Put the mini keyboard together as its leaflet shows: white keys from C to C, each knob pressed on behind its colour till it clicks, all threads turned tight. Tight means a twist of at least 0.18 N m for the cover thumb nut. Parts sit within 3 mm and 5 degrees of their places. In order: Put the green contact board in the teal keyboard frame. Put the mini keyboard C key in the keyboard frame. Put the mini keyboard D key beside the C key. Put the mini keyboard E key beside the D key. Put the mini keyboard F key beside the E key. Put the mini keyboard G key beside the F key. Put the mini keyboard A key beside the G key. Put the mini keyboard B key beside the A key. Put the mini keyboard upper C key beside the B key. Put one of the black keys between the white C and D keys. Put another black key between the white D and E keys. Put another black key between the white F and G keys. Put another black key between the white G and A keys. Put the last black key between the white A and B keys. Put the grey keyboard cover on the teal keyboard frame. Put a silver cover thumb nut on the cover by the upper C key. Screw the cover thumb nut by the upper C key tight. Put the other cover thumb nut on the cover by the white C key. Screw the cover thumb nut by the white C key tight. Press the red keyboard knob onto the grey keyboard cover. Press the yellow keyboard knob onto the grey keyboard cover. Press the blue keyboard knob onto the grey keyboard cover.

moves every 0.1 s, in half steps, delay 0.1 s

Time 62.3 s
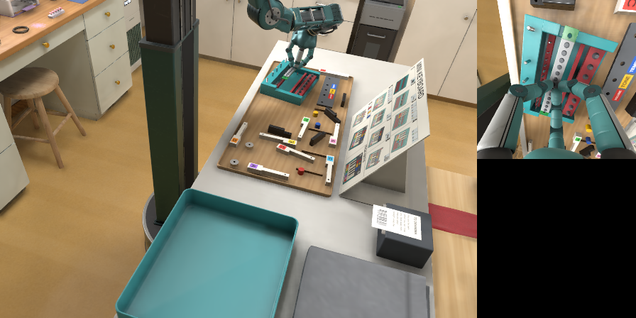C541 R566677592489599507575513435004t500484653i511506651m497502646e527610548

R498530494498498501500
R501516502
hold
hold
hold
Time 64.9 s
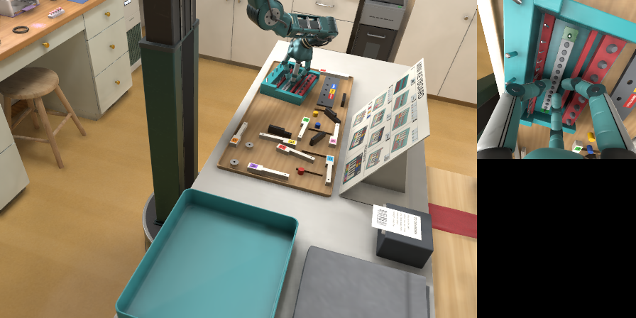C541 R565687589491599504576510436021t500481652i516509652m484509652e527610548

hold
R500498500
hold
hold
R499474498502500496500t500497500i502501500m497501500
R497450490506496488500t500495500i504502500m496502500
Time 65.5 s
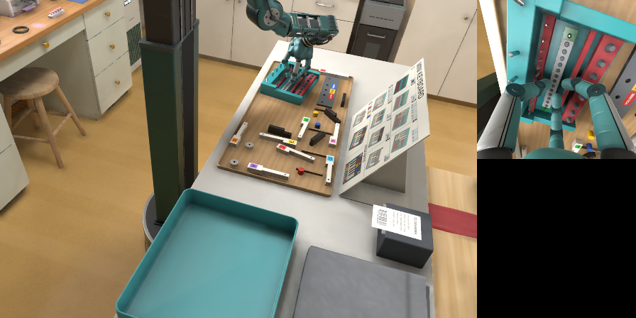C541 R565685589491600504576510436021t500481652i516510652m484509652e527610548

R495450453507478474500
R494462413506460459500
R492478388498450450500
R492490378491446448500
R493494377480446457500
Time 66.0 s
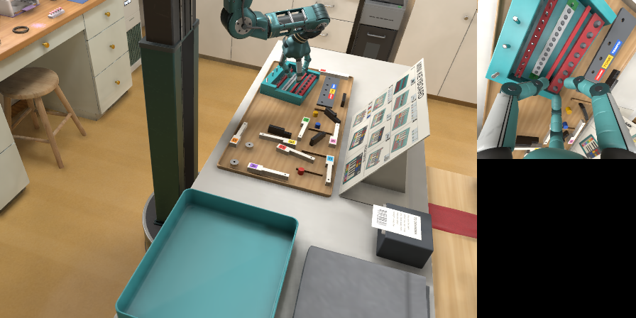C541 R564675566526596511592478467030t500477652i520512652m480511652e502614536

R494496379471448467500
R497498379464448481500
R497500379460448491500
R497502376460448504500
R497502376461448516500
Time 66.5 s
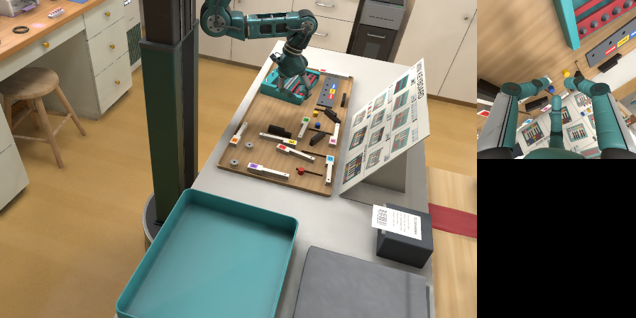C541 R564674533538593500590463524030t500477652i520512652m480511652e492613537

R500504376469446528500
R503504377475446536500
R502504375483444537500
R500504376491442533500
R498506386496446527500
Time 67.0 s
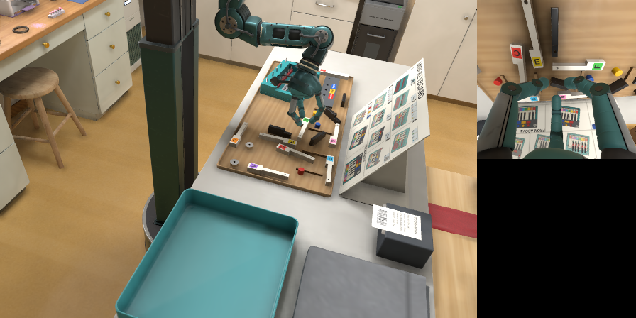C541 R564675499512599497569494572030t500477652i520512652m480511652e507614536

R496512400499454521500
R498526434501470514500
R500534469499486508500
R500524490498494504500
hold
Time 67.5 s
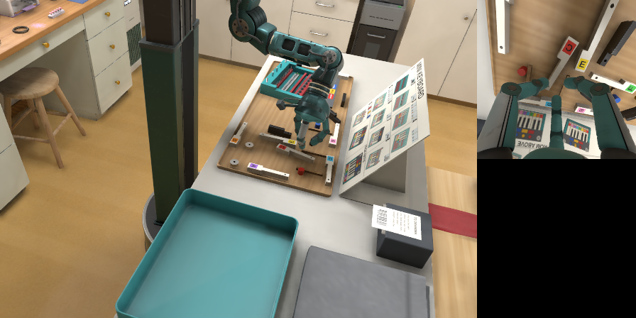C541 R563682484500600500550500586030t500477652i520512652m480511652e515613531

hold
hold
R498520504
R498538507
R498542504
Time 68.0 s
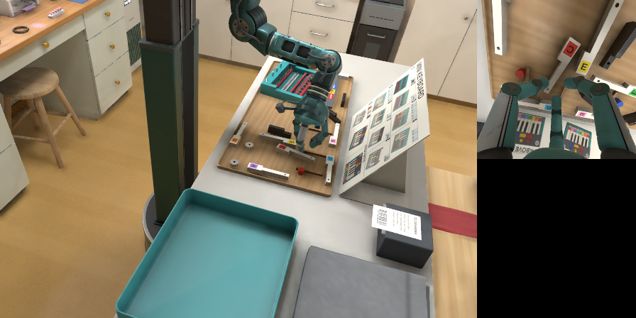C541 R562686485500600500550500586030t500477652i520512652m480511652e515613531

R500536500
R500528500500502500500
R500518500
R500508500
R500502500
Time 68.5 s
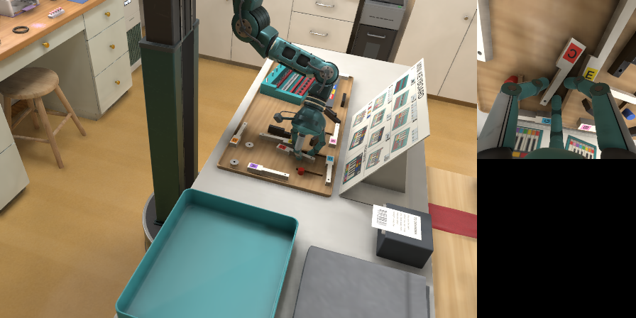C541 R562692485500600500551500586030t500477652i520512652m480511652e517613530

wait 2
Rt500505500i496498500m504498500
hold
Rt500505500i496498500m504497500
Rt500505500i496498500m505497500
Ri496498500
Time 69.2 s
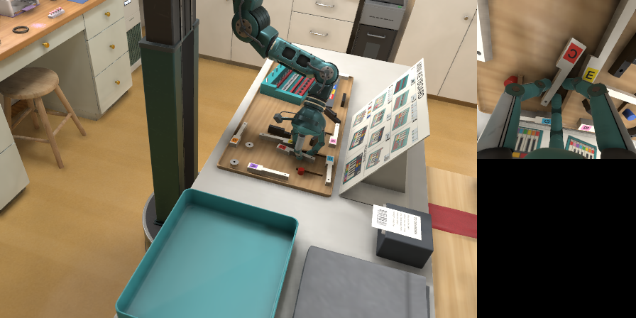C541 R562692485500600500551500586022t500481653i517510652m483510653e517613530

Rt500504498i496498498m505497497
Rt500509495i489494494m512493493
Rt500514492i483490489m517490489
Rt500515492
Rt500518491i489493493m511493493
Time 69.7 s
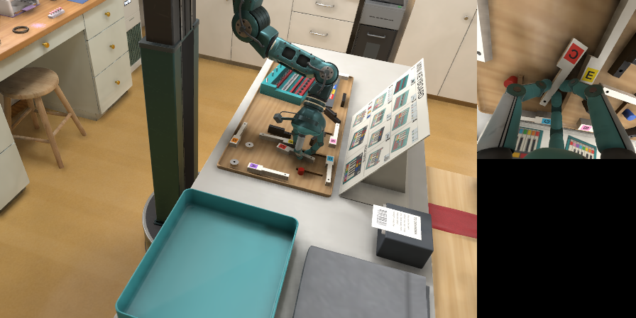C541 R562692485500600500551500586011t500482653i510506650m490506650e517613530

Rt500517491i492494494m509494494
Ri492494495m509493494
Rt500518491i492493495m508493494
R500494500i493493495m508493495
R500486500i493493495m508492495
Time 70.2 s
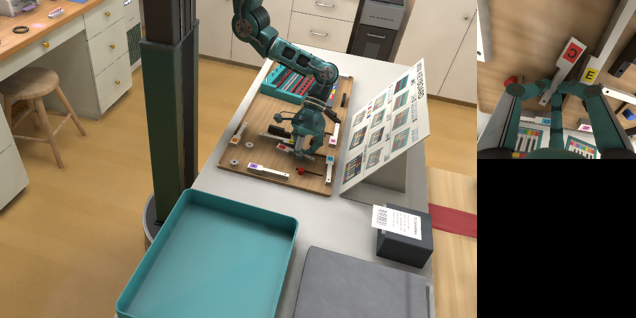C541 R562692485500600500551500586009t500481652i509505649m491505649e517613530

R500470500i493492495m507492495
R500452500497500497500i494492495m507491495
R503434507497508493500i494491495m506491495
R508418522493524485500i494491495m506491495
R519426539494544477500t500518490i495491495m506490494
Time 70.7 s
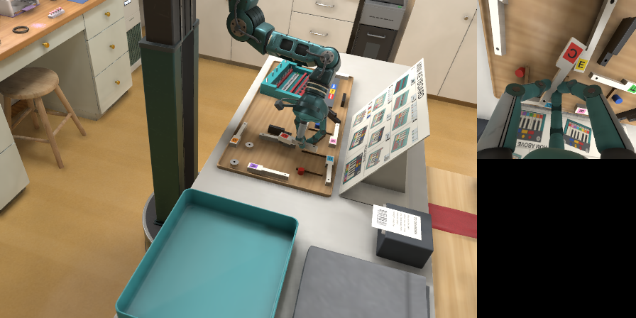C541 R563679486505600497555500583009t500481652i509505649m491505649e513614533

R528454557500566472500i495490495m505490494
R542476561506578467500t500519490i495490495m505490495
R554486554510578461500i496490495m505490495
R569494550516576459500i496490495m504490495
R580506551524576463500i496490495m504489495
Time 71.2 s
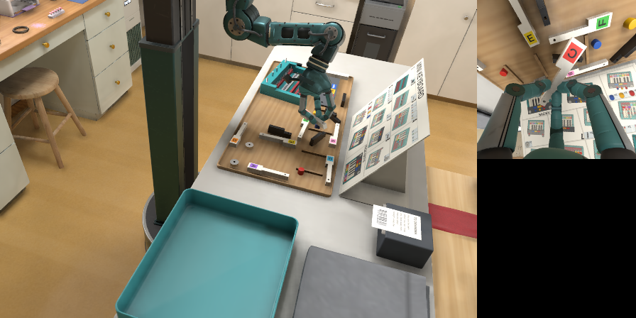C541 R577669502534593487592470527009t500482652i509505649m491505649e511614535

R569514560530576470500i497490496m504489496
R542520574538578480500i497490496m503489496
R521516583544578490500i497489496m503489496
R515504583547578501500t500517492i488493492m513493491
R516496577543576512500
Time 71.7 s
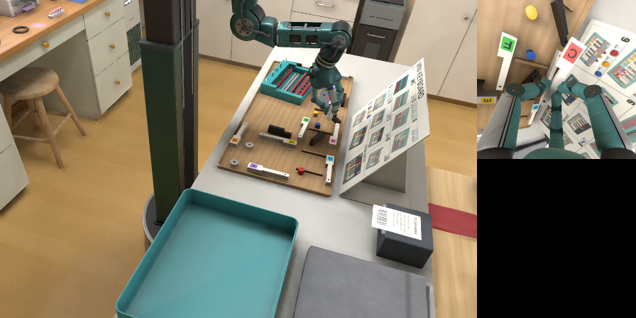C541 R588672522538592490577462449009t500482652i509505649m491505649e516613534

R514498571540574524500
R514504568538576528500
R520508566532578530500
R528508567527582527500m511493493
R535508569520584522500
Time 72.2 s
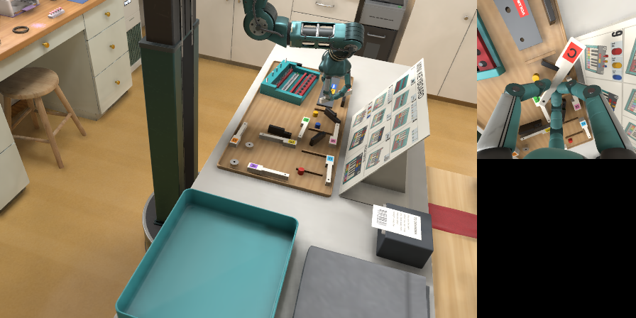C541 R593673541511599500524498403009t500481653i508505649m492505649e525612534

R537506568515582516500
R535504562510578512500
R527504553508566507500
R521502539506550501500
R513500526503530500500
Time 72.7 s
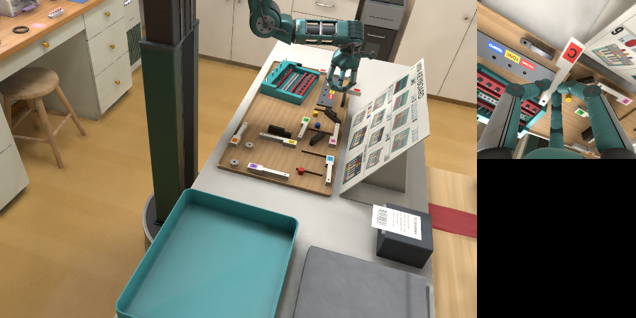C541 R601674556502600505461506408009t500481653i508505649m492505649e527611537

R504500512502514499500
hold
hold
R502500499
Rt500518491i490493493m510493493 B497500500
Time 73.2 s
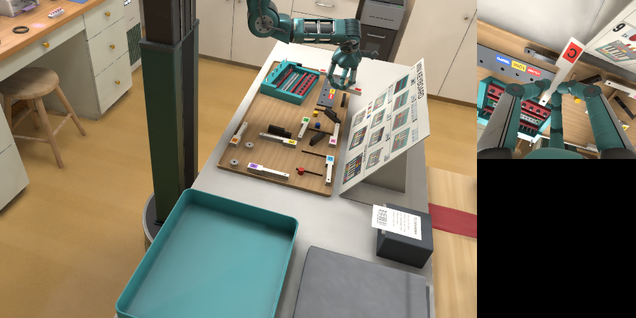C541 R601675558503600505455506411009t500481653i508505649m492505649e526612537

B486500500
B472500500
B459500501
B450500501
Ri490493493m510493493 B443500501
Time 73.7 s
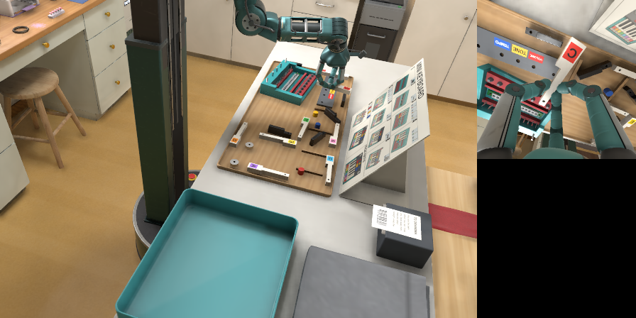C541 R585675561503600506455506411009t500481652i508505649m492505649e510611541

Ri490493493m510493493 B441500500
Ri490493493m510493493 B442500500
Ri490493493m510493493 B448500500
Ri490492493m510493493 B457500500
Ri490492493m510492493 B469500500
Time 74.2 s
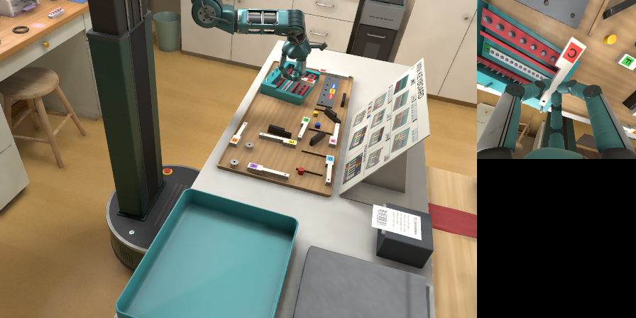C541 R558674568503600505455506411009t500481652i508505649m492505649e485612548

Ri490492493m510492493 B484500500
Ri490492493m510492493
Ri490492493m510492493
Ri490492493m510492493
Ri491492493m510492493
